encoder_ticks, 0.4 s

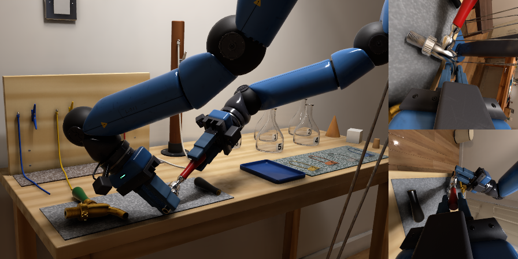R joints -38 23 46 65 -59 168, 393 254 87, -21 83 -52, -20 48 85, 23. L joints 42 20 47 14 -111 -105, 326 369 30, -37 -62 -69, -76 -22 61, 16. Torso joints 770. Camera -335 782 357, 80 -57 -22, -57 -82 3
1612,2311,2569,2790,1372,3963,23,2521,2279,2580,2202,782,848,16,770

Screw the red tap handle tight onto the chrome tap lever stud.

1612,2312,2568,2790,1372,3962,40,2522,2278,2583,2203,781,847,0,770
